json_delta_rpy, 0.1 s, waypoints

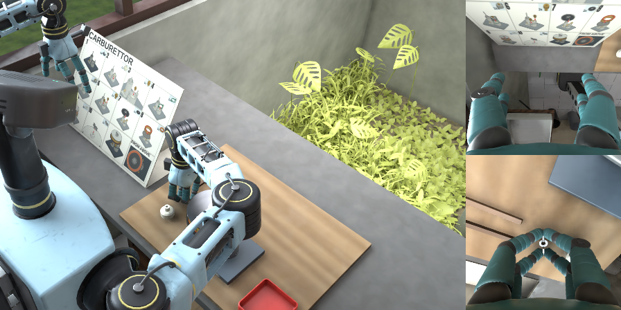R 456 87 31, 0 -1 -100, -92 -39 0, 0, tips 19 -7 130, 19 7 130, -19 7 131, -19 -7 131. L 371 432 274, 0 0 -100, 0 -100 0, 112, tips 19 66 131, 19 -66 131, -19 -66 131, -19 66 131. Base. Camera -143 -593 1054, 55 48 -69, 69 -73 4

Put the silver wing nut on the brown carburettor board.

{"right": {"position": {"x": 0.5, "y": 0.4, "z": -1.8}, "rotation": {"roll": 0.1, "pitch": -0.1, "yaw": 0.3}, "thumb": {"thumb_x": -0.1, "thumb_y": 8.5, "thumb_z": -4.1}, "index": {"index_x": 0.0, "index_y": -15.0, "index_z": -8.0}, "middle": {"middle_x": 0.0, "middle_y": -17.1, "middle_z": -9.0}, "ring": {"ring_x": 0.0, "ring_y": 16.3, "ring_z": -8.2}}, "left": {"position": {"x": 0.2, "y": 0.2, "z": -0.1}, "rotation": {"roll": 0.1, "pitch": -0.1, "yaw": 0.0}}, "base": {"forward": 0.2, "left": -0.2, "turn_left": 0.0}}
